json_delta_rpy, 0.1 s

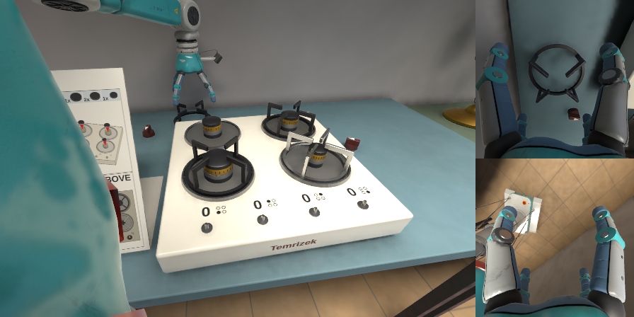R 304 -368 347, 1 1 -100, -49 -87 -1, 126, tips 0 -73 123, 72 0 123, 0 72 123, -72 0 123. L 425 675 91, -1 0 -100, 37 -93 0, 126, tips 0 80 119, 80 0 119, 0 -80 119, -80 0 119. Base. Head 52 38. Camera 130 68 340, 49 62 -61, 78 -62 0

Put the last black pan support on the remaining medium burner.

{"left": {"position": {"x": -3.4, "y": 0.3, "z": -3.6}, "rotation": {"roll": -0.1, "pitch": 0.0, "yaw": 0.5}}}
